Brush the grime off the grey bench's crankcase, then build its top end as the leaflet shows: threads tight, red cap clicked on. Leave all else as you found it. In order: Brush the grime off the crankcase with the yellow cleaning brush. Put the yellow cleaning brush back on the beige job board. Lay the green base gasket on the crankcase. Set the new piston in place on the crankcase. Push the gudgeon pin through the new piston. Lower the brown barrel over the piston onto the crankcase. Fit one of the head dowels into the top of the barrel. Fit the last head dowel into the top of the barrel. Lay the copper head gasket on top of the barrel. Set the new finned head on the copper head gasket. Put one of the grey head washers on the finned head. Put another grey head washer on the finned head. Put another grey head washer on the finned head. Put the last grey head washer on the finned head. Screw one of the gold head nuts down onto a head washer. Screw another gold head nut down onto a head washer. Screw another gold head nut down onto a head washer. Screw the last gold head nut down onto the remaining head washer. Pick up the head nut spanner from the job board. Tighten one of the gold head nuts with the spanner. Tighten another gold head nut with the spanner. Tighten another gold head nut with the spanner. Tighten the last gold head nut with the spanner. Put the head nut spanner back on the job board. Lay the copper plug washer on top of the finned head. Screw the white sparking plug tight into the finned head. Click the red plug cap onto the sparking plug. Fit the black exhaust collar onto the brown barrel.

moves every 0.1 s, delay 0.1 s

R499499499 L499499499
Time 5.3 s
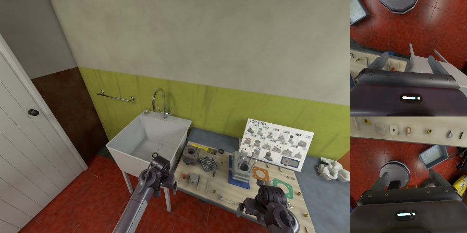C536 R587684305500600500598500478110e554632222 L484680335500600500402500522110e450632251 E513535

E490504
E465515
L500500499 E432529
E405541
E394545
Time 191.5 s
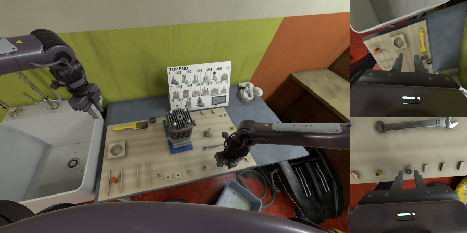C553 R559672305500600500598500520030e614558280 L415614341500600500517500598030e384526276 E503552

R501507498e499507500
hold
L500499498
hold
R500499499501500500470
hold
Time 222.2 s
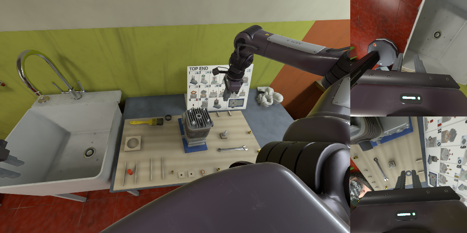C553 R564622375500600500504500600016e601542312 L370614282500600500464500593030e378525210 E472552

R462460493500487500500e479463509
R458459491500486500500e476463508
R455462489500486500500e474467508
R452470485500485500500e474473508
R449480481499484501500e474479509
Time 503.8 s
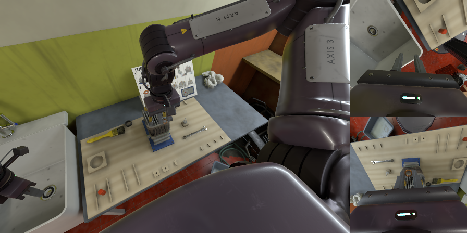C552 R488606329501600499410500457021e559514326 L377635268499600495597500476030e374542203 E472552

R479510538
R486508526501501501500
R493505515
R498502506501500500500
hold
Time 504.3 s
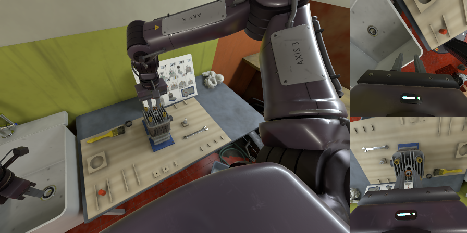C553 R477610347500600500409500458021e546517328 L377635268499600495597500476030e375542202 E472552

hold
hold
R501504500
R501509501
R501515501500501501500
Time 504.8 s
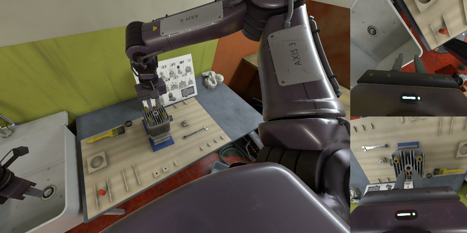C553 R477612348501600500409501457021e545518329 L377635268499600495597500476030e374542202 E472552

R501518501
R502515500
R502510499
R501505499
hold
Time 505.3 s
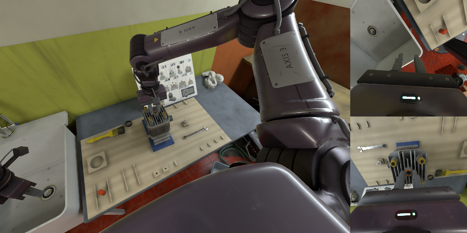C553 R477619348500600500409500458021e544522330 L377635268499600495597500476030e374542202 E472552

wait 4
R502499499
hold
hold
R502499500
hold
R502501500
R501503500
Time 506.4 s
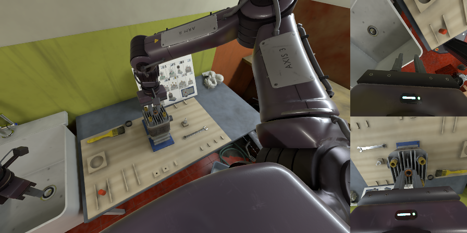C553 R477619348500600500409500458021e544522330 L377635268499600495597500476030e374542202 E472552

R501503499
hold
hold
R501500500
hold
hold
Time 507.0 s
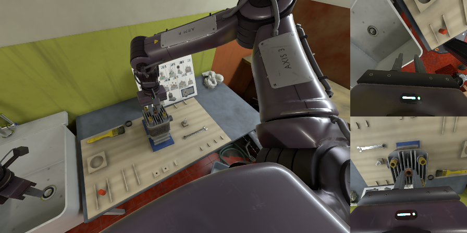C553 R476620349500600500409500458021e544522330 L377635268499600495597500476030e374542202 E472552

hold
R502500499500500500511
hold
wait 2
R501500499
hold
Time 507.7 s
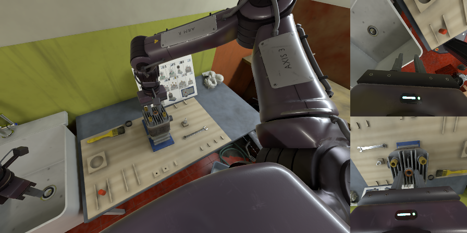C553 R477620348500600500409500458032e544522330 L377635268499600495597500476030e374542202 E472552

hold
R501495499
R502490499500500500504
R506480501
R511470504
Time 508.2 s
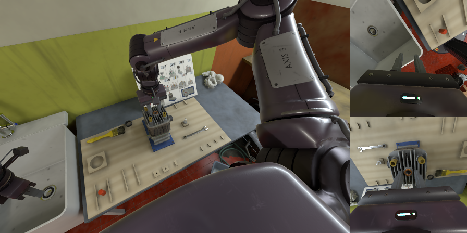C553 R477617348500600500409500458032e546520329 L377635268499600495597500476030e375542202 E472552

R523468512
R538471521500499500500
R545487525
R546508525500498500500e526504498
R538529522500498500500e517512503
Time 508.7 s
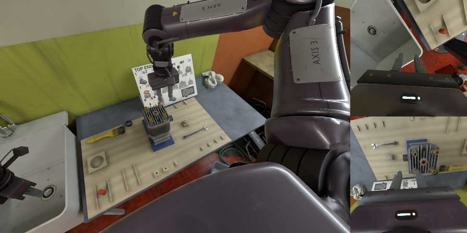C553 R493605358500600500410500457036e561517327 L377635268499600495597500476030e374542202 E472552

R526545515e511526510
R520554511500499500500e508537514
R520556510500498500500e507539512
R520555510501498500500e505540510
R520554510e502537508
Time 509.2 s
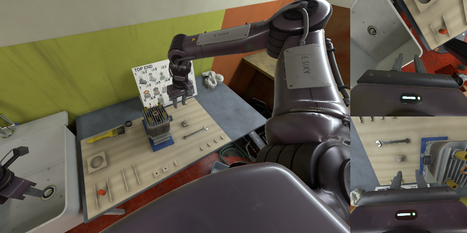C553 R507632366500600499411500454036e567535332 L377635268499600495597500476030e374542202 E472552

R518549509501499500500e502531505
R516543507e498528504
R512531505e498520502
R507519503 Le500499504
R503508501
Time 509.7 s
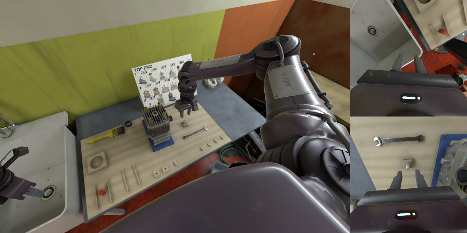C553 R515654371501600500412501453036e567546333 L377634268499600495597500476030e374541201 E472552

hold
R501500499500499500500
hold
hold
R500505498500502501500
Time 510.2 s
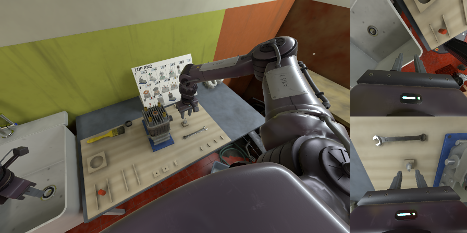C553 R516657371501600500412501452036e567547334 L377635268499600495597500476030e374542202 E472552

R499511497500503501500
R500516498
R500518499
R501520499
R501520499
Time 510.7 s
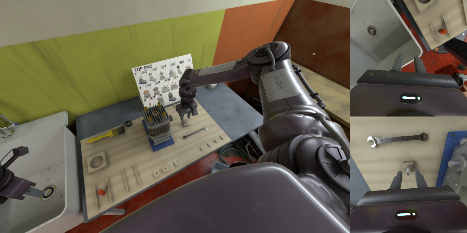C553 R515664371500600500411500455036e565551334 L377635268499600495597500476030e374542202 E472552

R501516500
R501512499
R501506499
R501501499
R500499499
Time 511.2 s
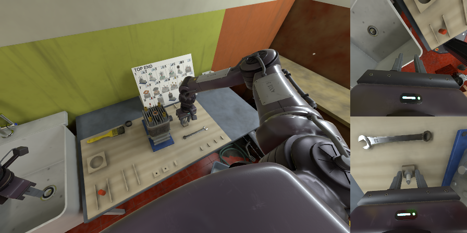C553 R516672371500600500411500454036e562555335 L377635268499600495597500476030e374542202 E472552

hold
R501499499500500500464
hold
hold
hold
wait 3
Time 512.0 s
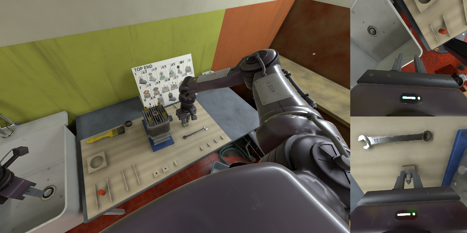C553 R516672371500600500411500454020e562555335 L377635268499600495597500476030e374542202 E472552

hold
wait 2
R500493500
R500484500
R501472499500498500500
R502461499500494500500
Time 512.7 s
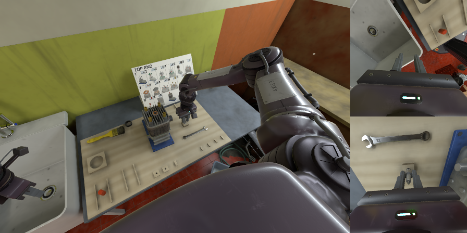C553 R515667371500600500411500454020e563554334 L377635268499600495597500476030e374542202 E472552

R504450500500480500500
R505443502500466500500e515476494
R505440502500460500500
R503439500500458500500
R497438497500457499500
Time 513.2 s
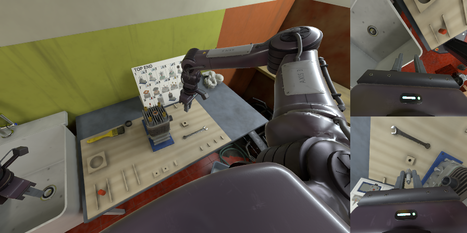C553 R517634372499600501454500411020e574537330 L377635268499600495597500476030e374542202 E472552

R490439493500456499500e492465494
R482442488500456499500e486465494
R475447484500457499500e482469495
R467457479499456500500e476474497
R460467475499454500500e470474496
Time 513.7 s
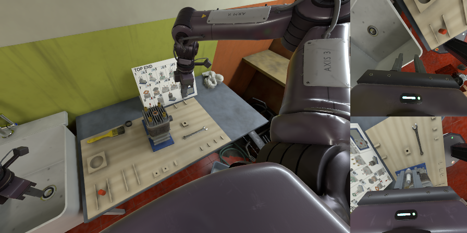C553 R505605365500600500536500407020e568520327 L377635268499600495597500476030e374542202 E472552

R455484473500454500500e464480498
R452499471500456500500e461487500
R455508472500462500500
R462510476500468500500
R474507483500478501500
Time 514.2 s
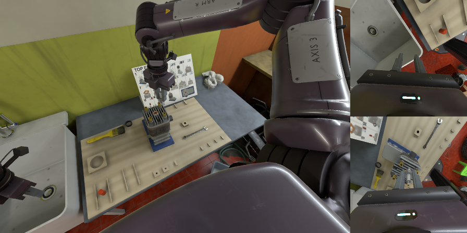C553 R481603351501600500591499459020e549513326 L377635268499600495597500476030e375542202 E472552

R486503490500487501500
R496501495500494501500
R500500498
hold
hold
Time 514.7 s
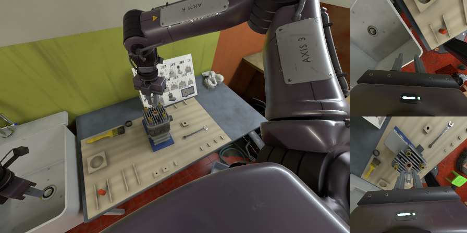C553 R476604348500600500596500471020e546513326 L377635268499600495597500476030e374542202 E472552

R502503500
R502508499
R502514499
R502517499
R502515499499501500500
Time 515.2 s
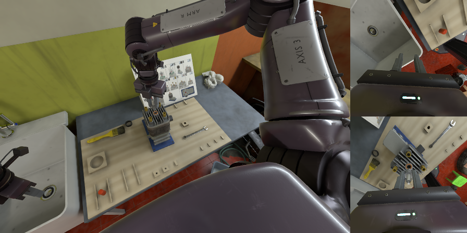C553 R477609348500600500596500471020e546515327 L377635268499600495597500476030e375542202 E472552

R502509500
R501504499500500500500
R501501499
hold
hold
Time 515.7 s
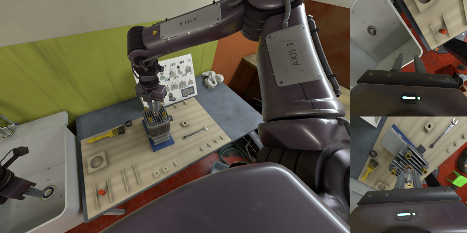C553 R477613348500600500595500470020e545517328 L377635268499600495597500476030e375542202 E472552

hold
hold
R502499500
R503498500
hold
R502499499
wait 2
R501500499
hold
R501499499
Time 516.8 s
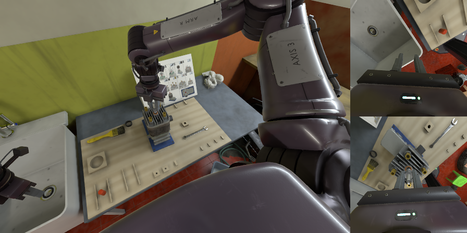C553 R477613348500600500595500470020e545517328 L377635268499600495597500476030e375542202 E472552

R501499499
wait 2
R501501499
R501502499
R501503499
R502504499
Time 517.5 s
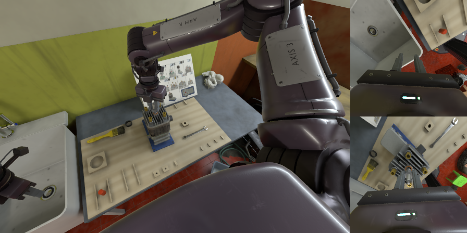C553 R476614348500600500595500470020e545518328 L377635268499600495597500476030e375542202 E472552

R502505499
R502499500
hold
R501500500
hold
